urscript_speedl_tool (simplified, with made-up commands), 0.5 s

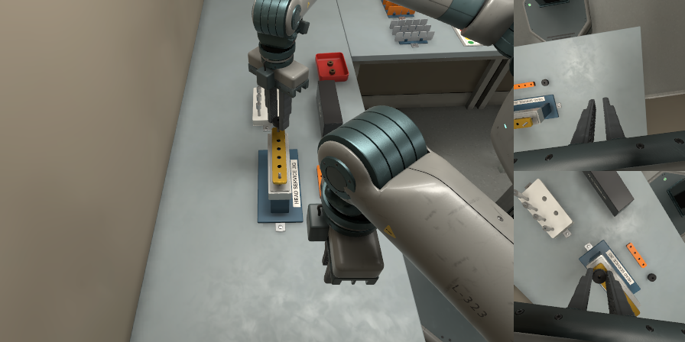R 20 566 581, 1 100 0, 69 -1 -73, 26. L 85 490 190, 0 100 0, -1 0 -100, 16. Base. Camera 729, -4 79 61, 100 5 0

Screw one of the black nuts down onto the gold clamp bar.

right: speedl(in_tool([0.001, 0.000, 0.004, 0.00, 0.00, 0.00]), a=5)
right: rq_move(255)
left: speedl(in_tool([0.001, -0.001, -0.001, 0.00, 0.00, 0.00]), a=5)
left: rq_move(224)
set_base([0.000, 0.000, 0.000])
